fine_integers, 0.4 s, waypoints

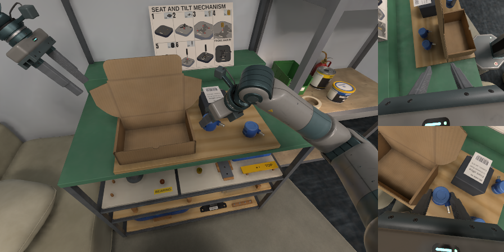R 580 -98 111, 44 27 -85, 52 -85 0, 54. L 641 330 231, 4 -48 -88, -100 -9 0, 59. Base. Camera 135 -2 554, 69 -3 -73, -5 -100 0
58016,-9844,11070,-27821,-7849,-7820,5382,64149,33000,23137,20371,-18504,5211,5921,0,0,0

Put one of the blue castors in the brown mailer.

59835,-1439,14976,-27664,-8018,-7779,4001,70020,27321,17499,19587,-18116,6176,7121,1,2,0
